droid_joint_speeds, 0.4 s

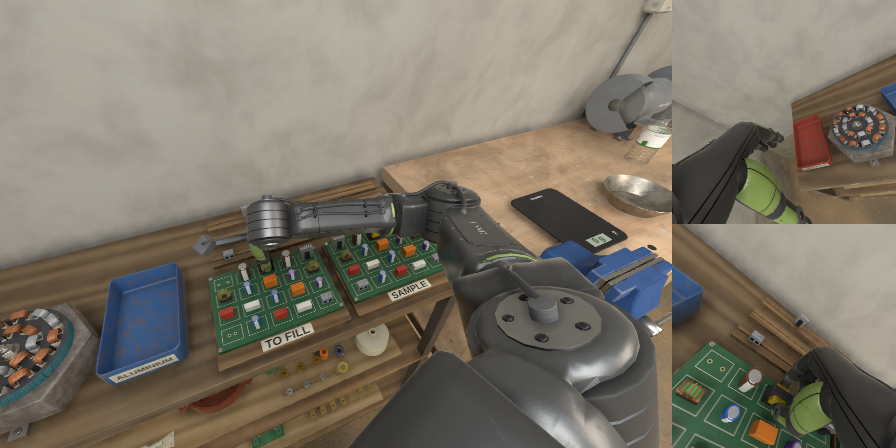R joints 58 48 -69 113 34 -87 79, 501 -215 36, -2 1 -100, 94 -33 -2, 9, tips 14 31 124, 15 64 125, 7 45 63, -10 43 56, -22 42 51. L joints -10 119 26 104 105 -63 28, 462 372 329, 0 0 -100, -100 0 0, 96, tips 15 12 123, 21 -106 124, 4 -106 125, -13 -107 122, -28 -104 102. Torso joints 434. Base. Head -42 43. Camera 84 -54 546, 54 -48 -69, -66 -75 0

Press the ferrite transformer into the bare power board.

[-0.04, 0.02, -0.02, 0.01, -0.06, 0.06, 0.01, 1.00, 0.001, 0.008, -0.007, 0.002, -0.006, -0.006, 0.000, 0.000, 0.000, 0.000, 0.000, -0.004, 0.000, 0.000, 0.000, 0.00, 0.00, 0.00, 0.00, 0.00, 0.00, 0.00, 0.00, 0.000, 0.000, 0.000, 0.000, 0.000, 0.000, 0.000, 0.000, 0.000, 0.000, 0.000, 0.000, 0.000, 0.000, 0.000, 0.000, 0.000, 0.000, 0.000, 0.00, 0.00]
